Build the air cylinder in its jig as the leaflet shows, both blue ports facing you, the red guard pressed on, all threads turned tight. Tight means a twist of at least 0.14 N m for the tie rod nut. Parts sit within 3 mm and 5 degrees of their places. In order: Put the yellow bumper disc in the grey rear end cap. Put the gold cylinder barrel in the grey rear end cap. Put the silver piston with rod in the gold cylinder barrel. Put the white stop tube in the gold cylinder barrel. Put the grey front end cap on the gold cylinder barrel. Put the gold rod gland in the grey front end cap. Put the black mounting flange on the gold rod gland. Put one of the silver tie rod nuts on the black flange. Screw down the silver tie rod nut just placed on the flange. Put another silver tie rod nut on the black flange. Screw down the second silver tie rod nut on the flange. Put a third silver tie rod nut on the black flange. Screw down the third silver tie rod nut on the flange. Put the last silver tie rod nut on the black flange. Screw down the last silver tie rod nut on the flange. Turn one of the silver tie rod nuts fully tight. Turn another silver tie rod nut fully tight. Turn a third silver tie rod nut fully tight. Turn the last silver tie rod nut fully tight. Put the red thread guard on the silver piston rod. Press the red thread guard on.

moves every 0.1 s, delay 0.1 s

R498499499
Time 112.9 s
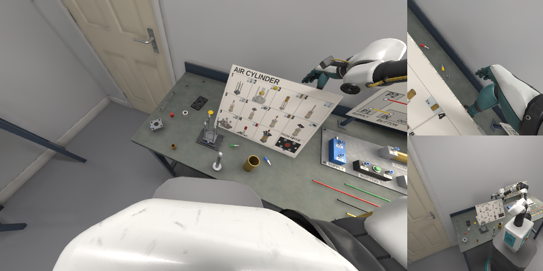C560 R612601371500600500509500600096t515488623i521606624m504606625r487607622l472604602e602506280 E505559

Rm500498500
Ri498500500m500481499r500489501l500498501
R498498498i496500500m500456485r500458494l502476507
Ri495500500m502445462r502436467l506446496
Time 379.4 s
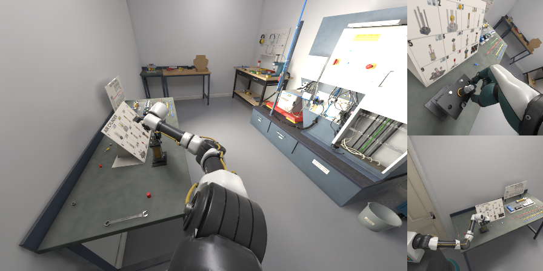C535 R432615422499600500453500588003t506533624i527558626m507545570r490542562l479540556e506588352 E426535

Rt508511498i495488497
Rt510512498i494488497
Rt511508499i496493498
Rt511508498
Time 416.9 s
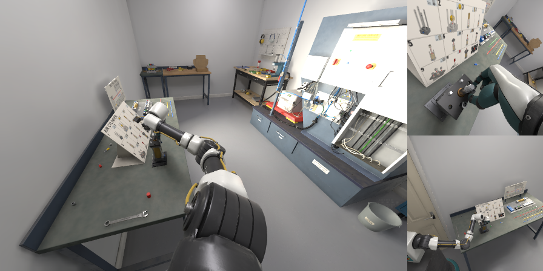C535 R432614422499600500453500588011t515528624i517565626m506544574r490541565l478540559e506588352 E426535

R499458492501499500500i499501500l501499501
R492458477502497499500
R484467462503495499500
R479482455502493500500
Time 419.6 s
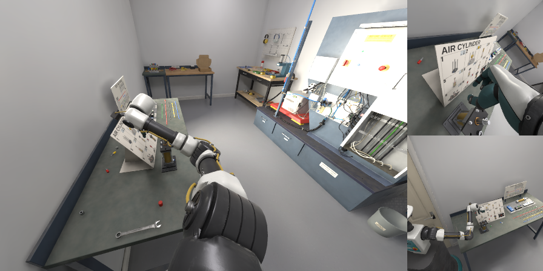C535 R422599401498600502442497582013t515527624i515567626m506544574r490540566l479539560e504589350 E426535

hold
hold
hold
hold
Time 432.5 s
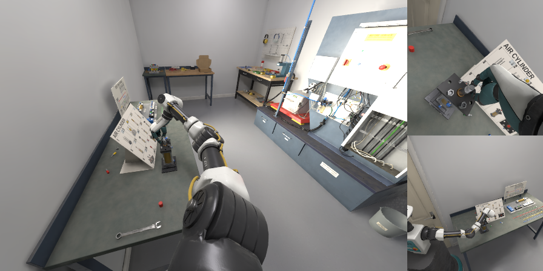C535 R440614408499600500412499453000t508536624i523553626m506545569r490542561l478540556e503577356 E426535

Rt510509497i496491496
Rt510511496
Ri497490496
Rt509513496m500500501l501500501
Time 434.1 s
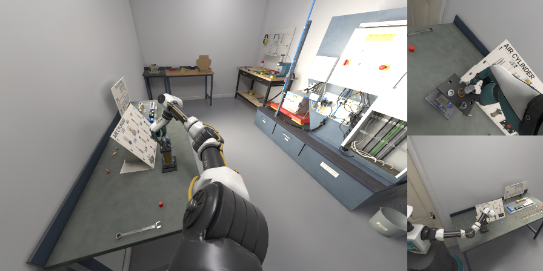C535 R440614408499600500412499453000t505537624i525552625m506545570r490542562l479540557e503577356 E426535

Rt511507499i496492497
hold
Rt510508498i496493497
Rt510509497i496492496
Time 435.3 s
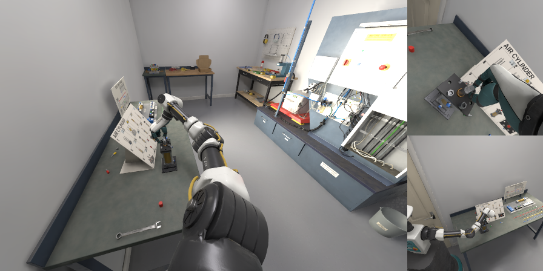C535 R440614408499600500412499453005t515532625i516558626m506545570r490542562l479540557e503577356 E426535

Rt497497499i503503499
Rt492500500i508500500
Rt488504500i510496500
Rt490506500i509495500
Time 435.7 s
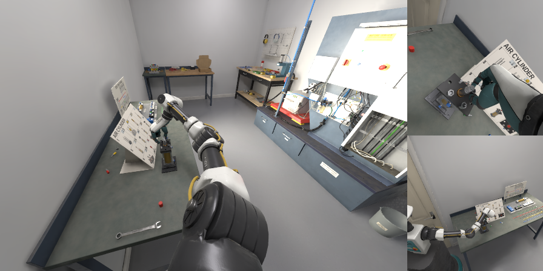C535 R440614408499600500412499453008t510529624i521560626m506545570r490542562l479540557e503577356 E426535

Rt497508500i503493500
Rt505510499i497490498
Rt510512498i494487496
Rt511508499i495491497
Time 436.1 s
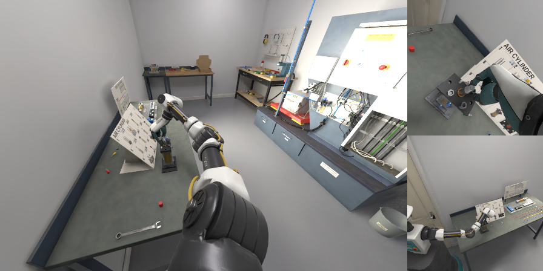C535 R440614408499600500412499453000t506537624i525551625m506545570r490542562l479540557e503577356 E426535

hold
Rt510507498
Rt510509497i496492496
Rt510510497i496491496
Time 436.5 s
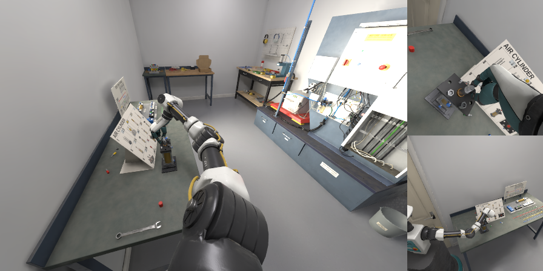C535 R439614408499600500412499453000t508535624i522553626m506545570r490542562l479540557e503577356 E426535

Rt510511496
Rt510512496i498489496
hold
hold
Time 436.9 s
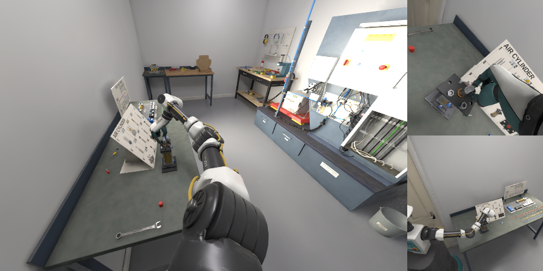C535 R439614408499600500412499453002t512534624i518555626m506545570r490542562l479540557e503577356 E426535

Rt503500500i498501500
Rt502497500i498504500
Rt502496499i498505499
Rt499497499i501503499
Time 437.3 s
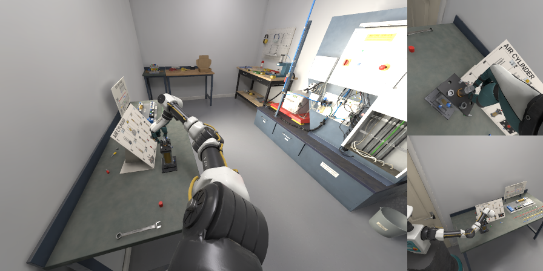C535 R440614408499600500412499453005t515531625i516558627m506545570r490542562l479540557e503577356 E426535

Rt494499500i506501500
Rt489503500i510498500
Rt489506500i510495500
Rt494507500i505494500
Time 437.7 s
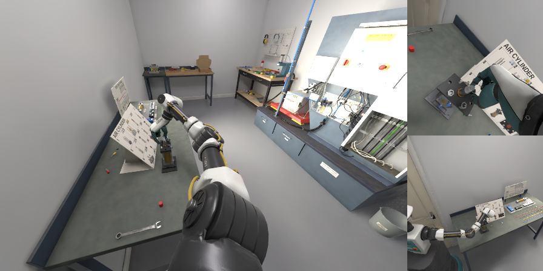C535 R440614408499600500412499453006t508531624i523559626m506545570r490542562l479540557e503577356 E426535

Rt502509500i499491499
Rt508511499i495488497
Rt510511498i494487496
Rt511507499i496492497
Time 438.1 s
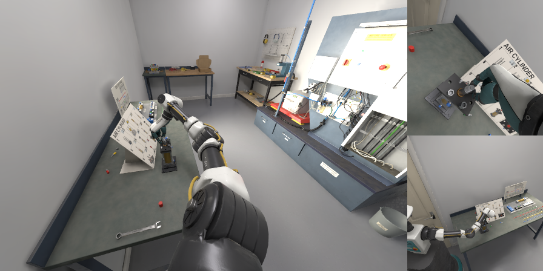C535 R440614408499600500412499453000t505538624i524552626m506545570r490542562l479540557e503577356 E426535

Ri497493497
Rt511508497i497492496
Rt511509497
Rt510510496i496491495
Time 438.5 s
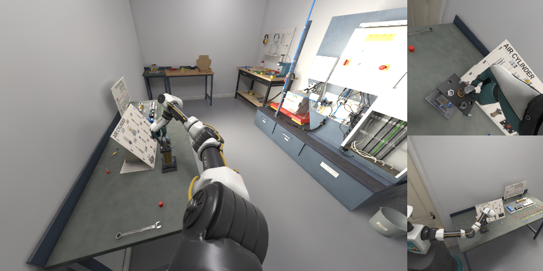C535 R440614408499600500412499453000t508535625i522554626m506545570r490542562l479540557e503577356 E426535

Rt510511496
Rt509512496i498489496
hold
hold
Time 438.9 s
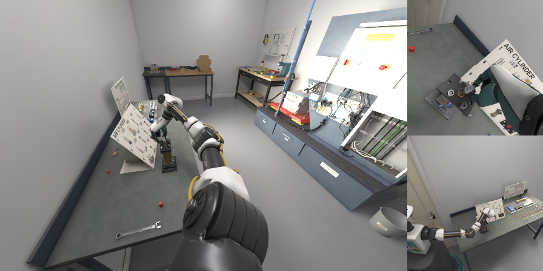C535 R439615408499600500412499453002t513534624i517556626m506545570r490542562l479540557e503577356 E426535

Rt502498500i498502500
Rt502495500i498505500
hold
R501499498t496498500i504503500
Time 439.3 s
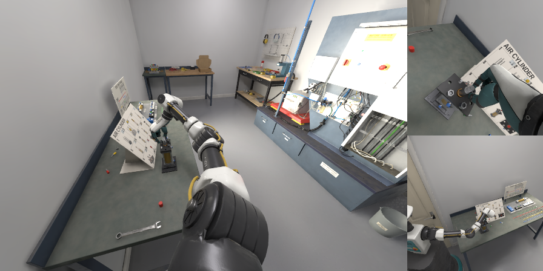C535 R439614408499600500412499453008t516530624i516560626m506545570r490542562l479540557e503577356 E426535

R501499498t491502500i509499500
Rt488505500i511496500
Rt492506499i508494499
Rt499508499i502492498
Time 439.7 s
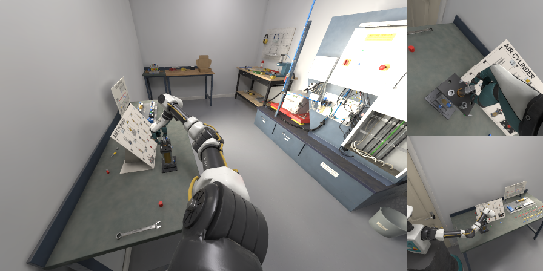C535 R440615408499600500412499453005t505532625i526558626m506545570r490542562l479540557e503577356 E426535

Rt506510498i496489497
Rt510512498i494487496
Rt511508499i495492498
hold
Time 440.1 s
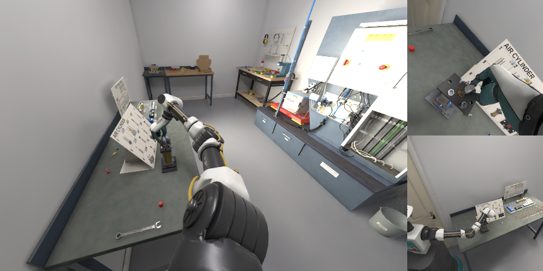C535 R440615408499600500412499453000t506537624i525551625m506545570r490542562l479540557e503577356 E426535

Ri496493497
Rt510509497
Rt510510497i496491496
Rt511511496
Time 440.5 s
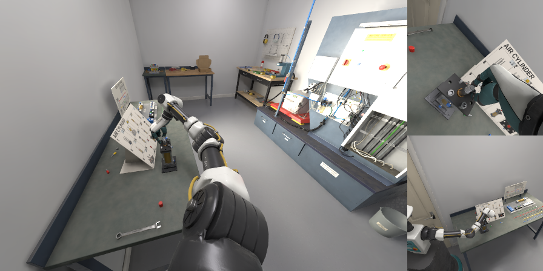C535 R440614408499600500412499453000t509535624i522553626m506545570r490542562l479540557e503577356 E426535

hold
Ri499489495
hold
Rt503499500i498501500
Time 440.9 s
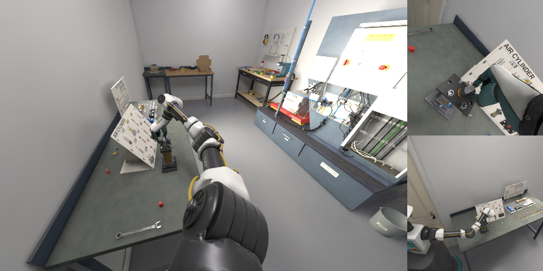C535 R440615408499600500412499453002t514533625i517556626m506545570r490542562l479540557e503577356 E426535

Rt502496499i499504500
Rt501496499i499505500
Rt498497500i502503500
Rt493500500i507501500
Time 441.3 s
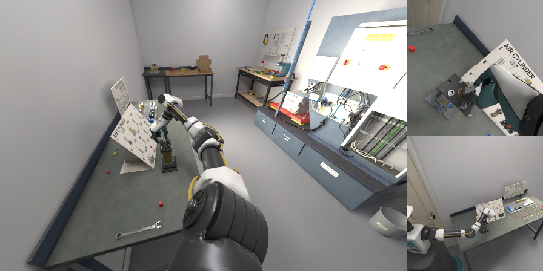C535 R440615408499600500412499453008t516530624i516560626m506545570r490542562l479540557e503577356 E426535

Rt489504500i511497500
Rt489506500i510495500
Rt495507500i504493499
Rt503509499i497490498
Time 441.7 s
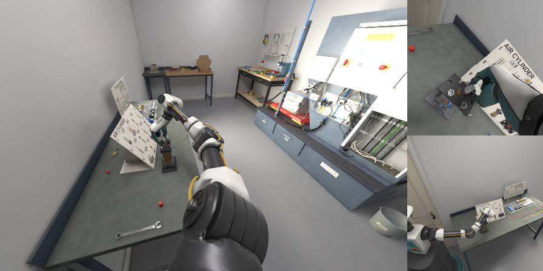C535 R440615408499600500412499453003t504533624i527557626m506545570r490542562l479540557e503577356 E426535

Rt509512498i494487496
Rt512508499i495491497
hold
hold
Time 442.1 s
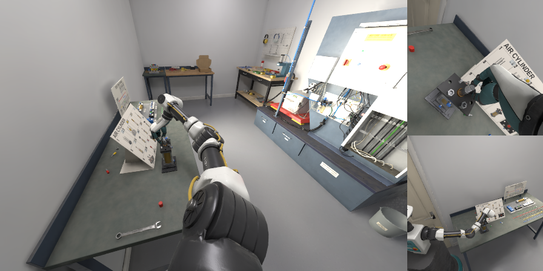C535 R440615408499600500412499453000t507537624i524552626m506545570r490542562l479540557e503577356 E426535

Rt510508498i497492497
Rt510509497i496491496
Rt510510496
Rt510511496i497490496
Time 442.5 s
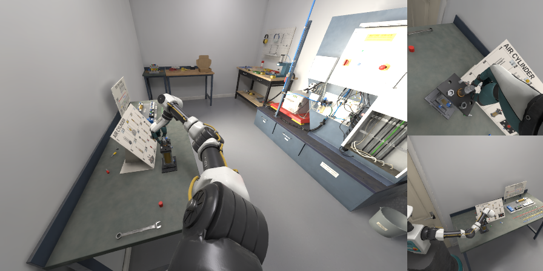C535 R440615408499600500412499453001t510534625i520554626m506545570r490542562l479540557e503577356 E426535

Rt509513496i498489496
Rt509513496
Rt504500500i498501500
Rt503498500i499503500
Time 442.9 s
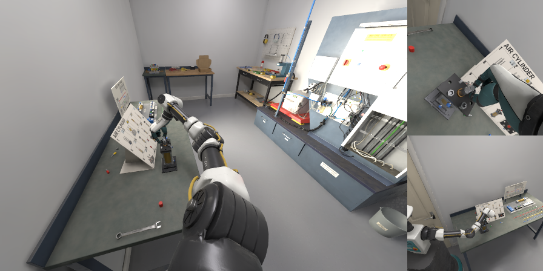C535 R440615408499600500412499453002t514533625i517556626m506545570r490542562l479540557e503577356 E426535

Rt502496499i499505499
Rt499496499i500503499
Rt495498500i505502500
Rt490502500i509498500
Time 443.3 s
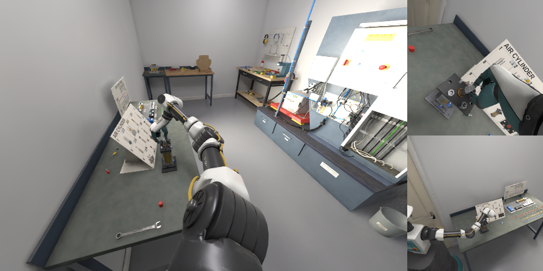C535 R440615408499600500412499453009t514529624i517560626m506545570r490542562l479540557e503577356 E426535

Rt489506500i511495500
Rt493507500i507494500
Rt500508500i500492499
Rt507511499i495489497
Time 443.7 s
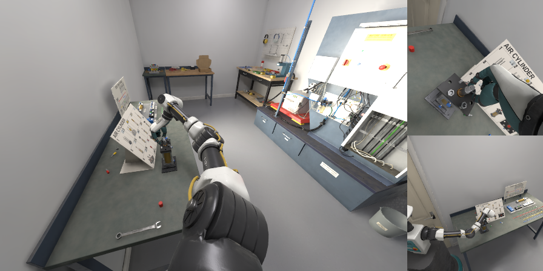C535 R440615408499600500412499453001t504535624i528556626m506545570r490542562l479540557e503577356 E426535

Rt510512498i494487496
Rt511507499i496492498
hold
Rt510508498i496492496
